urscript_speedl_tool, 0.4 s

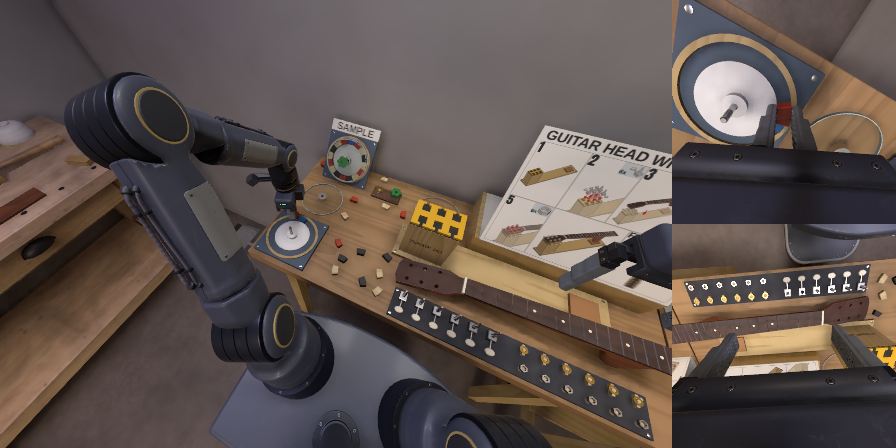R 382 326 103, 0 100 0, -90 0 44, 110. L -135 599 464, 0 100 0, 6 0 100, 17. Base. Camera 650, 0 82 57, 100 0 0

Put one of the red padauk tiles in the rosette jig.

speedl(in_tool([0.000, 0.000, 0.000, 0.00, 0.00, 0.00]), a=5) # right
rq_move(0) # right
speedl(in_tool([0.000, -0.001, 0.037, 0.00, 0.00, 0.00]), a=5) # left
rq_move(255) # left
set_base([0.000, 0.000, 0.000])
